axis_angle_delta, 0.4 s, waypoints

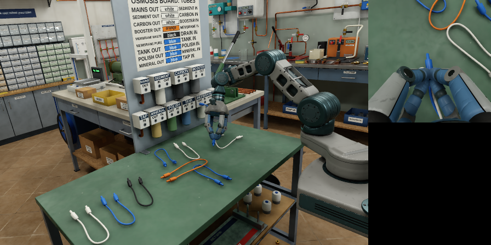R 586 50 60, -22 47 -85, 90 -23 -37, 3, tips 0 -9 159, 10 0 159, 0 13 158, -12 0 158. Base. Camera -134 903 538, 69 -64 -34, -70 -71 -8

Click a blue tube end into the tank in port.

position: 0.0 0.0 0.0; gripper: 0.0; thumb: 0.0 1.2 -0.7; index: -1.8 0.0 -1.0; middle: 0.0 -1.4 -0.7; ring: 1.6 0.0 -0.8
base: 0.0 0.0 0.0
